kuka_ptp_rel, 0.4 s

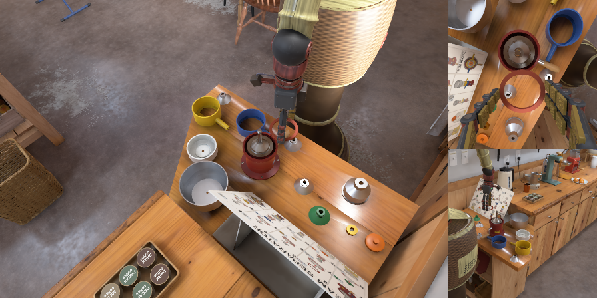R joints 89 26 31 95 1 28 -103, 39 -544 230, 1 0 -100, -22 98 0, 82. Torso joints 410. Base. Camera 209 -1047 921, -35 43 -83, 87 49 -11

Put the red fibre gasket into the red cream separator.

PTP_REL {A1 5.79, A2 4.74, A3 0.40, A4 -3.97, A5 0.00, A6 -1.14, A7 -5.79}
GRIP(76.0)
